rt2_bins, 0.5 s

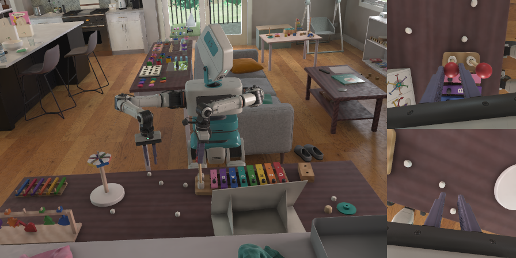R 440 -349 889, 0 0 -100, 19 -98 0, 29. L 509 -96 935, 3 -14 -99, -99 -16 0, 33. Base. Camera 1961 -49 1830, -89 -4 -45, -1 100 -7

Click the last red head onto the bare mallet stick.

0 128 128 128 128 128 128 197 127 128 133 128 128 128 155 128 128 128
